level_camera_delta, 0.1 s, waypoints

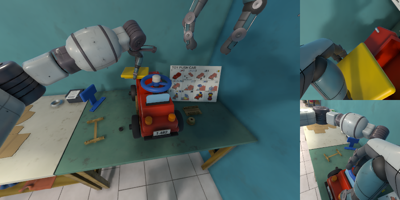R 135 53 259, -13 97 -22, -81 2 58, 53, tips 21 21 153, 34 95 155, 9 94 154. L -89 299 624, -20 98 0, -3 -1 -100, 119, tips 21 20 148, 30 -137 149, 6 -136 152. Base. Head -9 41. Camera 1414, 0 66 75, 100 0 0

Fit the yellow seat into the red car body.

R501499500501500500500t500499500i500500500m500501500 L577501486501492500500t497488503i500515505m500509501 B500500500 E499500
